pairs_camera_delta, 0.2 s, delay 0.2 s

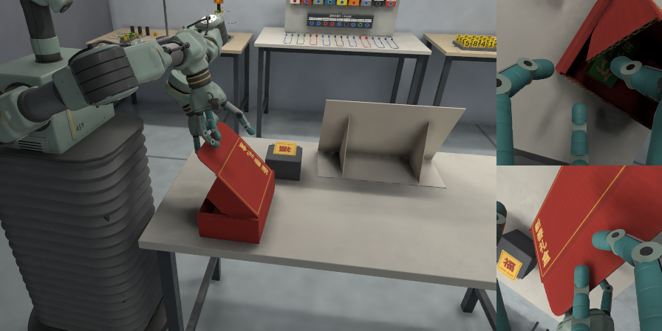R -70 -74 1000, 31 85 43, -94 20 28, 74, tips 0 -81 146, 20 12 148, -24 18 146. L -83 -39 1170, 47 80 37, 70 -9 -71, 61, tips 0 43 146, 32 -18 147, -31 -18 147. Base. Camera 1469, 1 -86 -50

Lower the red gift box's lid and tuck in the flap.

R: position x=+0 y=+0 z=+0 rotation rx=-0.1 ry=-0.1 rz=-0.1 grip=-1 thumb thumb_x=+0 thumb_y=+0 thumb_z=+0 index index_x=+0 index_y=-1 index_z=+0 middle middle_x=-3 middle_y=-8 middle_z=+2 | L: position x=-7 y=-32 z=+36 rotation rx=+2.4 ry=-0.5 rz=+8.7 grip=-4 thumb thumb_x=+0 thumb_y=-6 thumb_z=+0 index index_x=+0 index_y=+0 index_z=+0 middle middle_x=-1 middle_y=-1 middle_z=+0 | base forward=+0 left=+0 turn_left=+0.0
